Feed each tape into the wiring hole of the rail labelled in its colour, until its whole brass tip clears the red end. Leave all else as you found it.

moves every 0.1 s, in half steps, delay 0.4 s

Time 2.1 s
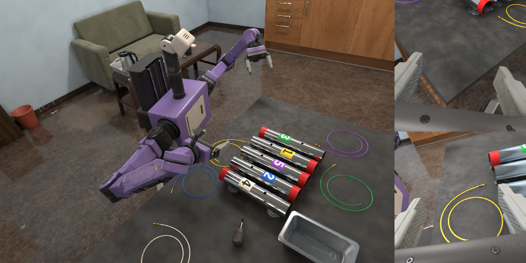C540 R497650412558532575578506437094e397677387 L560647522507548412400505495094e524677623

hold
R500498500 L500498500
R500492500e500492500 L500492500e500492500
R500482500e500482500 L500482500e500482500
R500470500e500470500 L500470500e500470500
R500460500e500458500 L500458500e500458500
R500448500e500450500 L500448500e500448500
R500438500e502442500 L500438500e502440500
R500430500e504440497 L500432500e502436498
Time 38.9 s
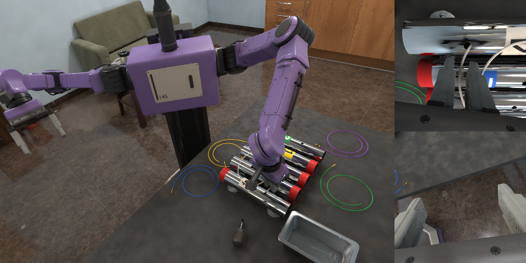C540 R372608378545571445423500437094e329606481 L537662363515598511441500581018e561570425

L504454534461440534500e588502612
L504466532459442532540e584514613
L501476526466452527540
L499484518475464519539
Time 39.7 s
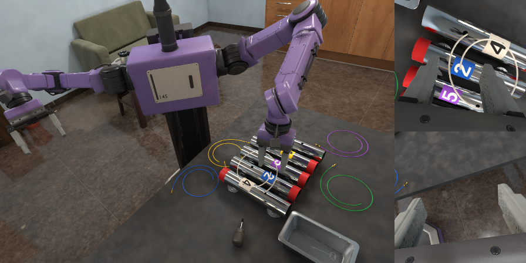C540 R372607378545570445423500437094e329606481 L537645369491598482412501547063e579567449

hold
hold
hold
hold
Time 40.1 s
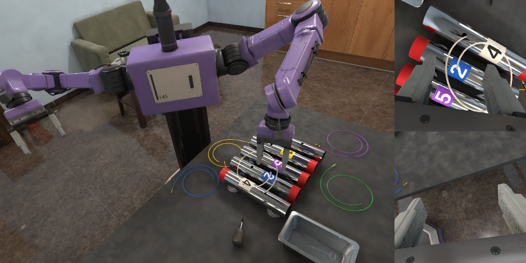C540 R372607378545571445423500437094e329606481 L537644370490596476409500540063e582569454

L503500506502492500464
L504500511502480500500
L506502521502460500500
L508502531502444500500
L509502539504428499500
L510502545504420499500
L511504549504416499500
L511506549504416499500
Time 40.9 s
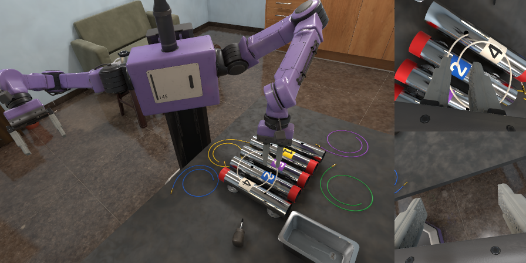C540 R372608378545571445423500437094e329606481 L538644371492597476406500533027e582568455

L512514543504424501500
L510524533504438499500
L508540521502458500500
L506548509502476500500
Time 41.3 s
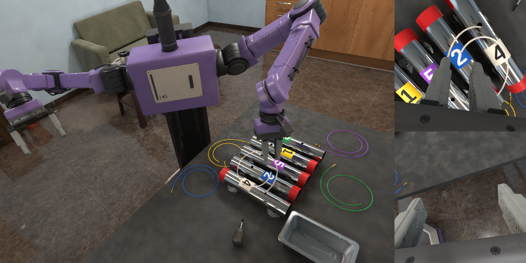C540 R372607378545571445423500437094e329606481 L539645378501597476400500494027e581565458

L503548504
L502536500500496500474
L502524500
hold
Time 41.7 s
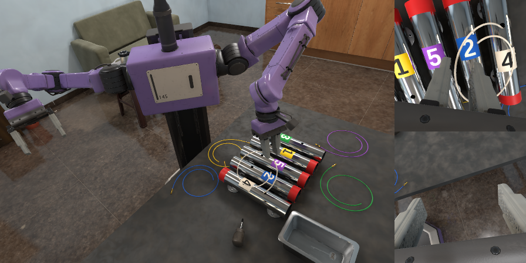C540 R372607378545570445423500437094e329606481 L541647383509597479408500461027e580564459

hold
hold
L501500496505506503500
L502502489509516504500
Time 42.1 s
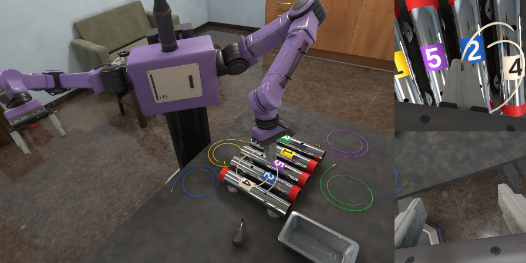C540 R372607378545571445423500437094e329606481 L541654384510598481411500455002e580565456

L505504481518530507500
L505508473524544508500
L504510465532556508500
L503512459536564508500
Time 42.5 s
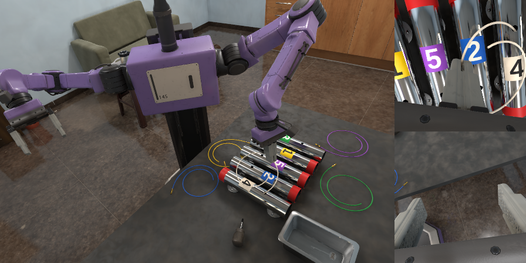C540 R372607378545571445423500437094e329606481 L541655384510598481411500455002e581565456

L498514458538568505500
L496514458535572504500
L493516461533570500500
L493516465530566498500
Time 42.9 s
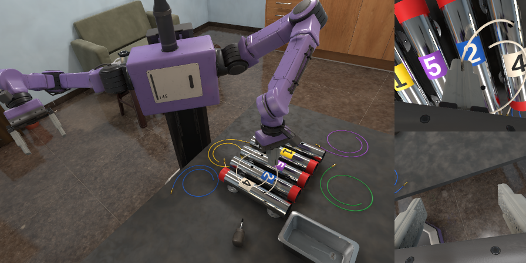C540 R372607378545570445423499437094e329606481 L542656380504599491404501473002e580567451

L493514471524554498500
L494510479518540497500
L496506489
L499502494504512499540
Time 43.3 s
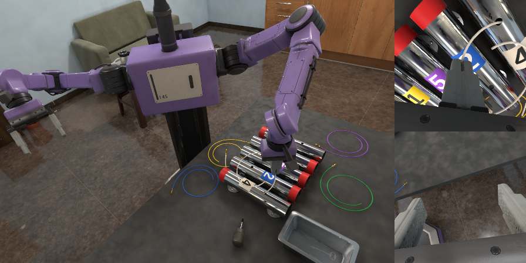C540 R372607378545571445423499437094e329606481 L542658374502600509400501510002e573568438

L500502498502504500540
L500500500500502500532
L500500500
hold
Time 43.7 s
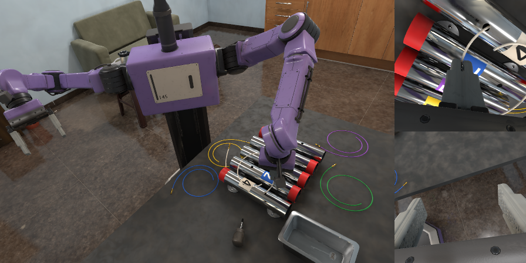C540 R372608378545571445423500437094e329606481 L541659370507598520406500534002e566569429

hold
L500498500
L500492498
L500482498
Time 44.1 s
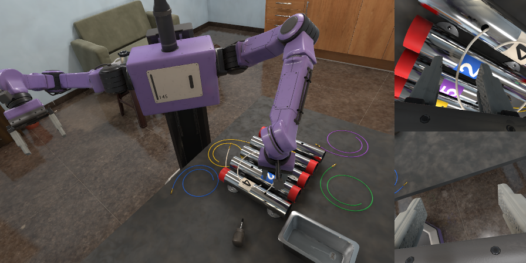C540 R372607378545571445423500437094e329606481 L541660370508598520407500536046e565570429

L495462497498500500500
L492444501496504503500
L481432516487514506500
L471428532478524512500
L457436555467536518500e564474602
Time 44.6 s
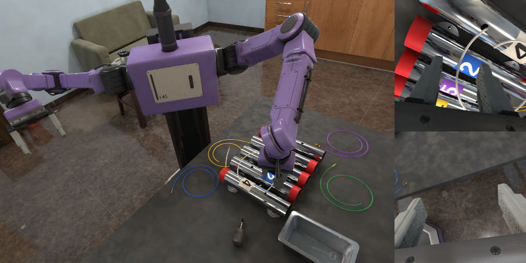C540 R372607378545571445423500437094e329606481 L541658369508598520407500536046e565569429

L444446571458546526500e581496621
L438460581455552531500
L433472579457552532468e595558619
L443480565465544529500e582578591
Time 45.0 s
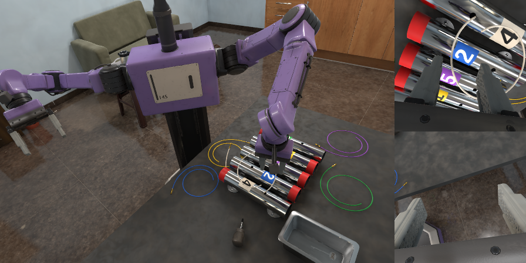C540 R372608378545571445423500437094e329606481 L538648372505599512410500543046e567565435

L456488547475532521500e565580563
L473492527484518513500
hold
hold
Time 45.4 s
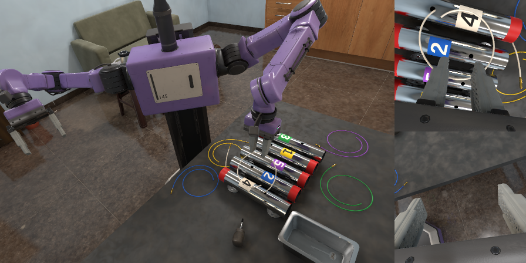C540 R372607378545570445423500437094e329606481 L529642384490599489424500565017e580566453

hold
hold
hold
L515506505505500495500e504508499
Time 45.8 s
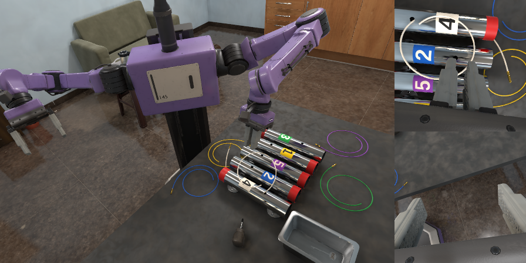C540 R372607378545571445423500437094e329606481 L524641388482597482431501573014e589577461

L531512513510500490500e506514499
L559522522519500480500e506512501
L579534530526500475500
L583550529527500473500
L569562524524500475500
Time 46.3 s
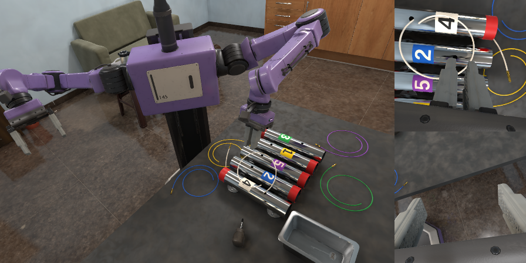C540 R372607378545571445423500437094e329606481 L525641389482597483432501573014e589577462

L538564505
L506554487508500488500
L477524464
L458492449502500498500
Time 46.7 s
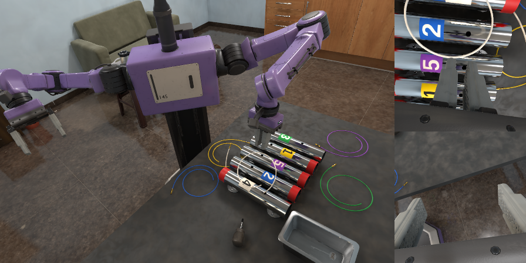C540 R372607378545571445423500437094e329606481 L536646393494600495432500573014e590579462

L446466437
L438456430
L435460425
L432472421
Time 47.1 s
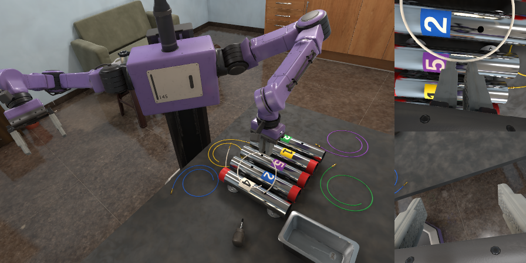C540 R372607378545571445423499437094e329606481 L537654390500600500432500573014e587577456

L430488417
L428502418
L428518420
L433530423
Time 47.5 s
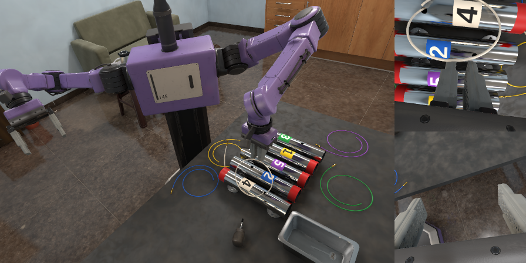C540 R372607378545571445423499437094e329606481 L528648380501600500432500573014e579570445

L443532433
L454522448
L464490472493500505500
L473454495486500513500
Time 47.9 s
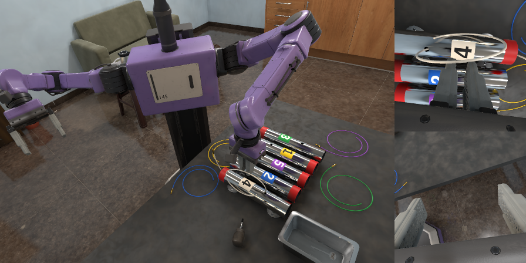C540 R372608378545571445423499437094e329606481 L517648367500600501432500573014e568569432

L468418514478500522500
L464400525473500529500
L462406527475500527500
L468426522480500522500
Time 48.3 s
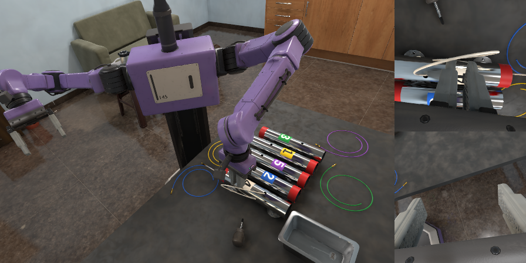C540 R372608378545571445423500437094e329606481 L510650360499600500432500573014e560571423

L478456514486500515500
hold
hold
L500498500
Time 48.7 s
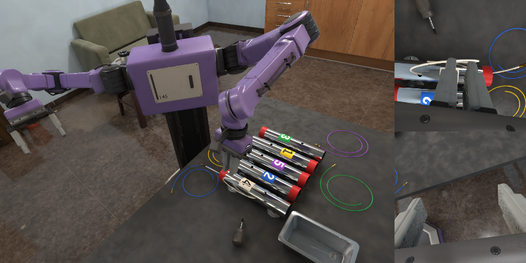C540 R372607378545570445423500437094e329606481 L505636363486598486432500573014e567569431

hold
hold
L489506506498498502532
L474512513497494505500
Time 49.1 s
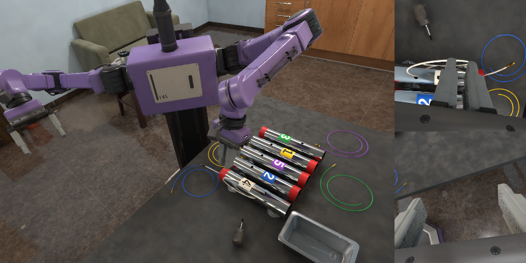C540 R372607378545571445423500437094e329606481 L503632364481597482432500573014e570568435

L446520528491488508500
L420524541486480513500
L391528557481474516500
L372532568477468518500
L363542574475466519500
